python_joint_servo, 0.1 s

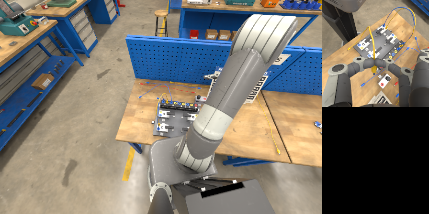R joints 36 31 -22 92 -116 -124 133, 366 -285 363, -18 63 -76, 90 41 12, 0, tips 0 -14 159, 30 116 165, 0 7 162, -30 117 164. Torso joints 876. Base. Camera 7 144 890, 51 -10 -85, -19 -98 0
arm.servo_j([0.629, 0.536, -0.379, 1.602, -2.022, -2.168, 2.325])
arm.gripper.move(0.000)
arm.move_thumb(0.000, -0.014, 0.159)
arm.move_index(0.030, 0.116, 0.165)
arm.move_middle(0.000, 0.007, 0.162)
arm.move_ring(-0.030, 0.117, 0.164)
torso.move(0.876)
base.move(0.000, 0.000, 0.000)

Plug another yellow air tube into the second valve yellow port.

arm.servo_j([0.691, 0.453, -0.414, 1.579, -2.035, -2.191, 2.234])
arm.move_thumb(0.000, -0.009, 0.156)
arm.move_index(0.030, 0.121, 0.160)
arm.move_middle(0.000, -0.001, 0.157)
arm.move_ring(-0.030, 0.120, 0.161)
